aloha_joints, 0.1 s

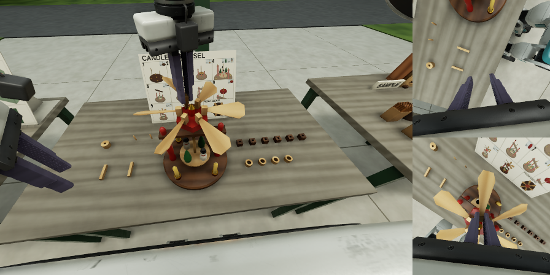R joints 119 7 -97 76 -62 92 39, 455 17 285, 3 3 -100, 49 -87 -1, 11. L joints 122 77 -101 134 -70 100 -2, 300 300 206, 0 0 -100, -86 -50 0, 45. Torso joints 297. Base. Head -6 52. Camera 145 -7 499, 62 -6 -78, -10 -100 0
[2.134, 1.341, -1.755, 2.333, -1.224, 1.748, -0.034, 0.35, 2.085, 0.125, -1.691, 1.329, -1.083, 1.611, 0.681, 0.09, 0.297, 0.000, 0.000, 0.000, -0.098, 0.900]

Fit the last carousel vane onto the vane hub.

[2.134, 1.341, -1.755, 2.333, -1.224, 1.748, -0.034, 0.35, 2.076, 0.125, -1.696, 1.339, -1.089, 1.599, 0.687, 0.00, 0.297, 0.000, 0.000, 0.000, -0.098, 0.900]
